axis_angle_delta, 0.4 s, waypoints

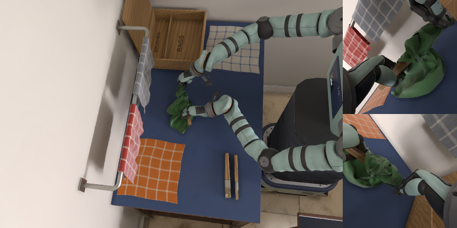R 652 -103 70, 0 0 -100, 98 17 0, 0, tips 10 48 102, 17 35 102, 0 48 108. L 640 33 37, 54 8 -84, -81 -23 -54, 0, tips 13 -42 100, 18 -46 104, 5 -42 103. Base. Camera 519 560 1364, 13 -37 -92, -99 -12 -9

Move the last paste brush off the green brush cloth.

right position: 0.0 0.0 0.0; rotation: -0.89 0.34 -0.31 0.1; thumb: 0.6 2.2 -1.4; index: -0.2 -1.3 -0.8; middle: 0.4 -1.7 -1.0
left position: -0.6 2.1 0.1; thumb: 0.3 -2.0 -1.1; index: -0.2 1.7 -0.8; middle: -0.1 0.6 -0.3
base: 0.0 0.0 0.0
